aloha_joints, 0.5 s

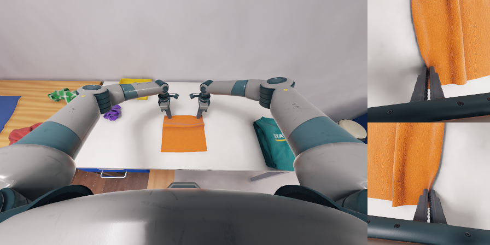R joints 73 19 -108 65 93 -61 -43, 657 -110 818, -10 11 -99, 100 0 -10, 6. L joints 68 19 -98 64 86 -67 -45, 657 106 818, -10 -10 -99, -99 2 10, 6. Torso joints 855. Base. Head 0 57. Camera 125 0 1566, 54 0 -84, 0 -100 0
[1.188, 0.327, -1.710, 1.119, 1.497, -1.174, -0.787, 0.05, 1.267, 0.323, -1.880, 1.133, 1.625, -1.067, -0.759, 0.04, 0.855, 0.000, 0.000, 0.000, 0.001, 1.000]

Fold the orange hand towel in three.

[1.183, 0.336, -1.712, 1.139, 1.488, -1.166, -0.773, 0.00, 1.267, 0.327, -1.887, 1.149, 1.613, -1.063, -0.740, 0.00, 0.854, 0.000, 0.000, 0.000, -0.001, 0.999]
